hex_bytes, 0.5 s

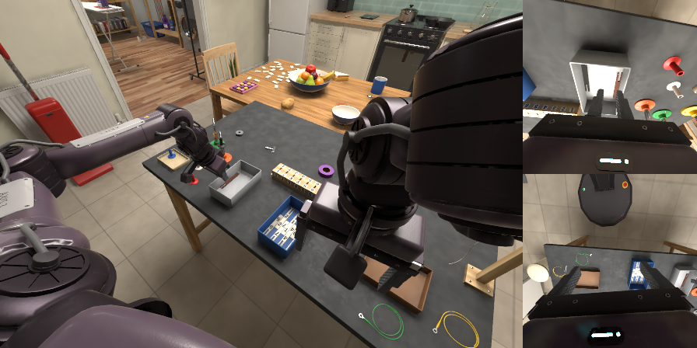R 113 314 144, 0 100 0, -87 0 50, 110. L -137 545 553, 22 93 31, -81 0 59, 22. Camera 634, 0 70 72, 100 0 0

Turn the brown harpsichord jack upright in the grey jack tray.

7FC800801800800800000742804A9880E803819CC1
